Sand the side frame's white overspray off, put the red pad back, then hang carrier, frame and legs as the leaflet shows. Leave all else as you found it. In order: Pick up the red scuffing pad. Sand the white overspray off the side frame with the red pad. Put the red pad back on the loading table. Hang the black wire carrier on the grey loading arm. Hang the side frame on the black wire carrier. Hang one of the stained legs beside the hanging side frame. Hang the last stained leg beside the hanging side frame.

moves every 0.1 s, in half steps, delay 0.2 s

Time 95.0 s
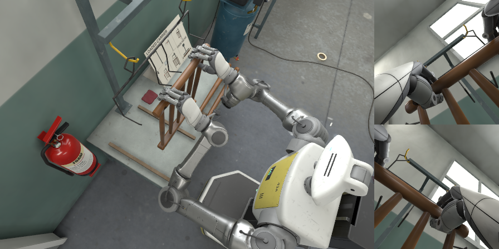C566 R521672395418531547473405515011t516536634i525564636m506564635r489564631e617742407 L495672351418531547526595484011t516463634i525436636m507436636r489435631e508738268

R465498518 L465500518
R455500524 L455502524
R452504525t501505499 L455504524i500500499e490492493
R458512520 L460512519e491496489
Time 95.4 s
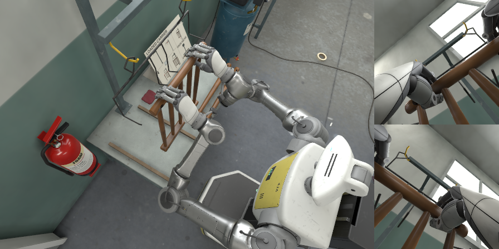C566 R515672399418531547473405515012t516536635i525564636m506564635r489564631e614742406 L490672354417531547527595484011t516463634i525436636m507436636r489435631e507737268

R465518516t501504498 L468520515502500501500e495504488
R473522512 L473524512i500500501
R478524510 L478524510
R481522509e499512489 L481520509
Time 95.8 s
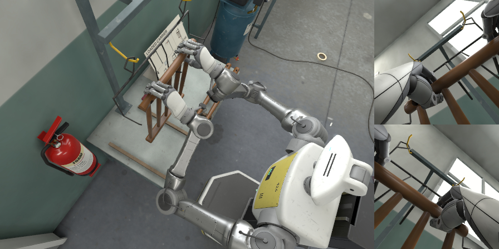C566 R506675404418531547473405515011t516537635i525564636m506564635r489564631e612743404 L482675359417531547527595484011t516463634i525436635m507436636r489435631e506737266

R481520509e498508493 L483518507t501496500
R483516507 L484516505
R486514506t501504500 L486514506
R488510505 L488510505
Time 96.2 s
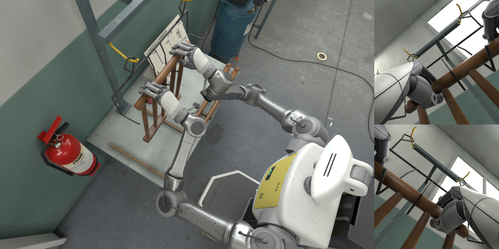C566 R501682407418531547473405515011t516537634i525564636m506564635r489564631e612747402 L476681362417531547526595484011t516463635i525436636m507436636r489435631e506740264

R491508501 L491508503t501496499i500500499
R496504501t500501500 Li500501499
Rt500497500 Lt500500499i500501499
Lt499503500
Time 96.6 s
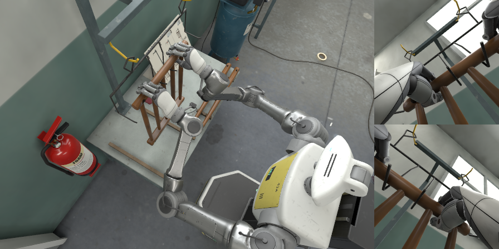C566 R498684408418531547473405515007t517541634i525564636m506564635r489564631e611748400 L474684364417531547526595484008t517459634i525435635m507436636r489435631e506740264

R501496496t499497501 Lt499504501
hold
Rt500499500
R499496496 L499498496i500500501
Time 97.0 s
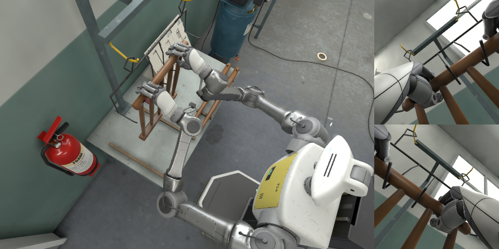C566 R498684408418531547473405515010t516537634i525564636m506564635r489564631e611748400 L474684364417531547526595484010t516462634i525436635m507436636r489435631e506740264

hold
L499498496
hold
hold
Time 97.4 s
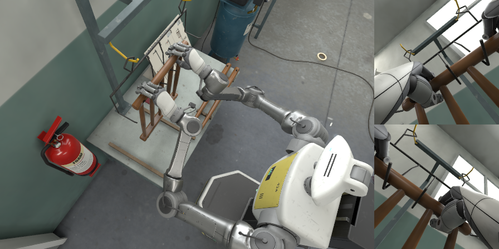C566 R498684408418531547473405515011t516537634i525564636m506564635r489564631e611748400 L473684364417531547526595484011t516463635i525435636m507436636r489435631e506740263

hold
R499494496t500499500i500501499m500502500r500502500 L501494498
R499490497t499495500i500505499m500505500r500505500 L499492497t500503500i500497500m500497500r500497500
Rt499492500i500508500m500508500r500508500 Lt499507500i500494500m500493500r500493500
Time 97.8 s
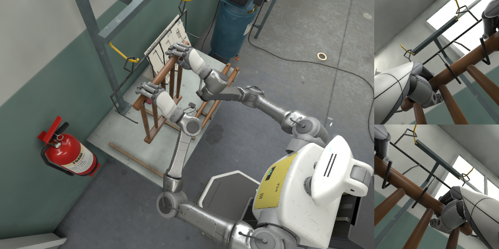C566 R498684408418531547473405515011t516537634i525564636m506564635r489564631e611748400 L473684364417531547526595484011t516463635i525436636m507436636r489435631e506740264

Rt498490500i500511500m500510500r500510500 L501496496t499509500i500491500m500490500r500490500
Rt498490500i500511500m500511500r500511500 Lt498511500i500489500m500489500r500489500
Rt498489500i500511500m500511500r500511500 Lt498511500i500489500m500490500r500489500
R504496495t499491500i500509500m500509500r500509500 L503496497t498511499i500489499m500490499r500490500
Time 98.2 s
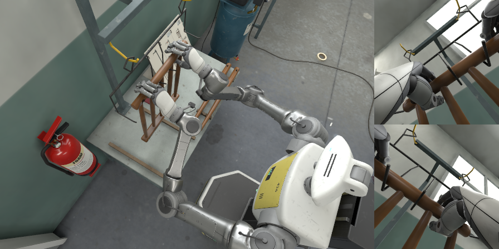C566 R498683408418531547473405515030t515528634i525574635m506574635r489574631e610748401 L473683364417531547526595484027t515471635i525428636m507427636r489427631e506740264

L504496495
R506496494 L506496494m500496500
R511494491 L511494491i500499500
R519490485 L519490487
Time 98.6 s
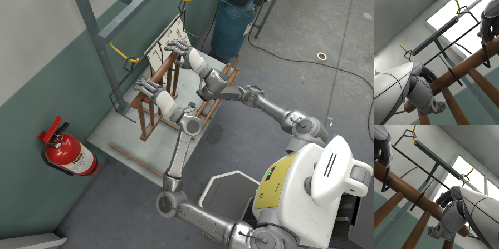C566 R498683408418531547473405515051t513518634i525584635m506584635r489585631e611748401 L473683364417531547526595484050t513483634i525416635m507416635r489416631e506740264

R529486482 L529488482e500500500
R539482475 L539484475
R548480469e518494510 L548480469
R550480467e517492512 L552478468
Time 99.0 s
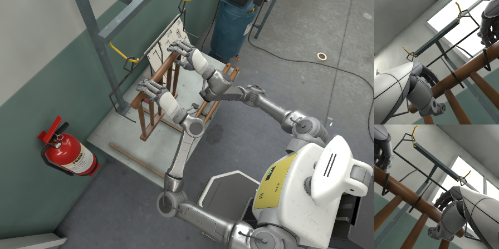C566 R503681405418531547473405515051t513517634i525585635m506585635r489585631e613747402 L478681361417531547526595484052t513483634i525415635m507415635r489415631e507740264

R547480471e513494511 L547480471
R534486479e508494507 L532486479
R519490487 L519492487
R507496492 L509496492
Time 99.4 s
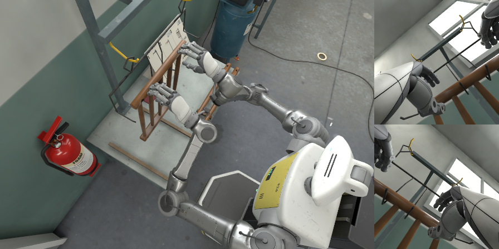C566 R512678400418531547473405515051t513517634i525585635m506585635r489585631e616746404 L488677356418531548526595484052t513483634i525415635m507415635r489415631e508741265

hold
hold
hold
R509502497494504506500t500502500r500498500 L498504487
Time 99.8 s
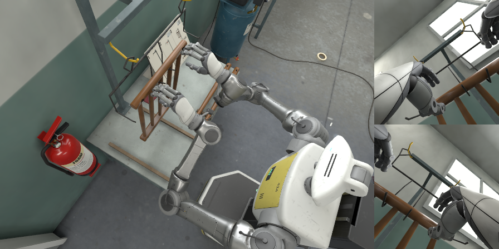C566 R514677399418531547473405515051t513517634i525585635m506585635r489585631e617746404 L490677354417531547526595484052t513483634i525415635m507415635r489415631e508741266

R518508497488508513500t501508499i499497500m500499500 L494510473499500497500
R524516497484510518500t500501500i500499500 L488516458e491514462
R530522497482514524500t500503500i500498500 L483518448497500495500
R534524498479516527500t499497500m500499500 L483524442497500495500
